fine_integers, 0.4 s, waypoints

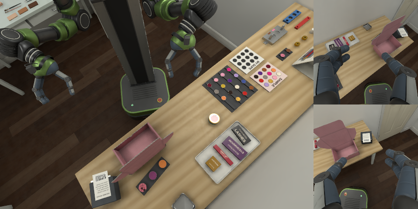R 470 -249 384, 76 11 -64, 14 -99 0, 92, tips 0 -55 146, 12 54 146, -12 54 146. L 471 250 384, 76 -11 -65, -14 -99 0, 76, tips 0 47 146, 12 -46 146, -12 -46 146. Base. Camera 821 146 941, -40 -3 -92, 15 98 -10
46999,-24933,38394,-27858,-1902,-13037,9193,0,-5493,14551,1152,5409,14616,-1152,5410,14616,47109,24968,38392,27904,-1999,12945,7589,0,4724,14566,1152,-4576,14645,-1151,-4576,14645,0,0,0

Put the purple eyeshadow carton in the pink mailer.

46942,-24935,27673,-27865,-1896,-13030,9158,0,-5475,14504,1152,5418,14608,-1152,5418,14608,47079,24990,27677,27904,-1996,12934,7626,0,4757,14557,1151,-4563,14667,-1152,-4564,14667,-14,-19,-1
